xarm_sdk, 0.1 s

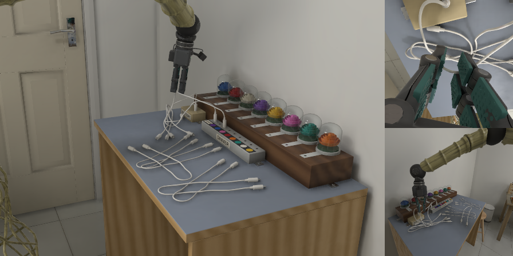R 785 195 133, -14 4 -99, -31 -95 0, 19. Base. Camera 460 -1413 591, 22 91 -35, 97 -23 1
arm.set_servo_cartesian([785.2, 195.3, 133.1, 180.0, 8.2, -18.0])
arm.set_gripper_position(145)
base.move(0.0, 0.0, 0.0)

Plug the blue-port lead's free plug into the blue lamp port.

arm.set_servo_cartesian([782.8, 191.1, 126.0, 180.0, 17.9, -33.5])
arm.set_gripper_position(144)
